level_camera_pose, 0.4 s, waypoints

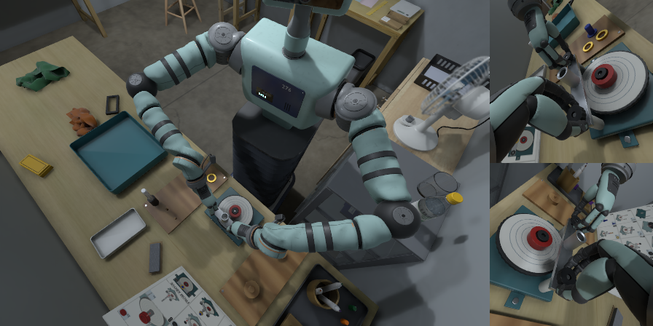R -84 761 241, -1 100 1, 48 1 -88, 23, tips 12 22 104, 18 58 105, 3 57 105. L 23 761 143, 1 100 -1, 92 -1 -40, 22, tips 14 -22 104, 18 -57 105, 3 -57 105. Base. Camera 850, 4 88 47, 100 -5 0
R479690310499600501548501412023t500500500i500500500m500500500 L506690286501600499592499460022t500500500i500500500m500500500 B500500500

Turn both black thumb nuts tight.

R479690310500600501465501406008t505515496i499490497m500496499 L505690286500600500529500404008t498483495i499511497m500505499
